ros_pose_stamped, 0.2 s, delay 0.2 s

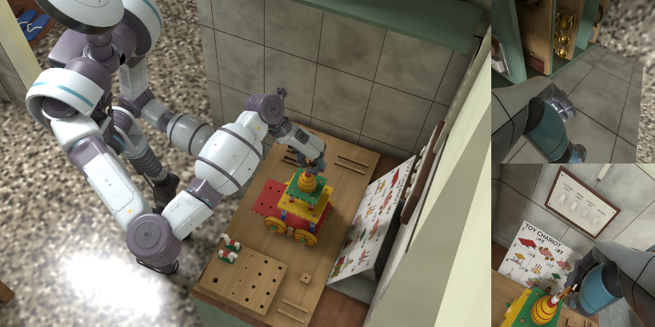R 703 -95 1241, 7 -1 -100, 98 -17 7, 3, tips 21 47 153, 34 69 154, 9 70 154. L 332 275 711, -44 83 -34, -71 -9 70, 56, tips 22 -19 153, 30 -96 155, 6 -96 154. Base. Camera 834 -949 2585, -19 50 -84, 95 31 -3
right_pose: {position: {x: 0.7034, y: -0.0948, z: 1.2408}, orientation: {x: 0.766, y: 0.642, z: 0.022, w: 0.027}}
right_gripper: {position: 0.0025}
right_thumb: {thumb_x: 0.0209, thumb_y: 0.0466, thumb_z: 0.1528}
right_index: {index_x: 0.0337, index_y: 0.0686, index_z: 0.1545}
right_middle: {middle_x: 0.0088, middle_y: 0.0705, middle_z: 0.1539}
left_pose: {position: {x: 0.3320, y: 0.2754, z: 0.7114}, orientation: {x: -0.470, y: 0.671, z: 0.569, w: 0.071}}
left_gripper: {position: 0.0563}
left_thumb: {thumb_x: 0.0215, thumb_y: -0.0193, thumb_z: 0.1534}
left_index: {index_x: 0.0296, index_y: -0.0957, index_z: 0.1549}
left_middle: {middle_x: 0.0062, middle_y: -0.0963, middle_z: 0.1545}
base: {forward: 0.0000, left: 0.0000, turn_left: 0.000}

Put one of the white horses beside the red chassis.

right_pose: {position: {x: 0.7033, y: -0.0947, z: 1.2429}, orientation: {x: 0.766, y: 0.642, z: 0.022, w: 0.027}}
right_gripper: {position: 0.0132}
right_thumb: {thumb_x: 0.0209, thumb_y: 0.0411, thumb_z: 0.1529}
right_index: {index_x: 0.0337, index_y: 0.0749, index_z: 0.1545}
right_middle: {middle_x: 0.0088, middle_y: 0.0748, middle_z: 0.1540}
left_thumb: {thumb_x: 0.0216, thumb_y: -0.0195, thumb_z: 0.1534}
left_index: {index_x: 0.0296, index_y: -0.0958, index_z: 0.1548}
left_middle: {middle_x: 0.0062, middle_y: -0.0964, middle_z: 0.1545}
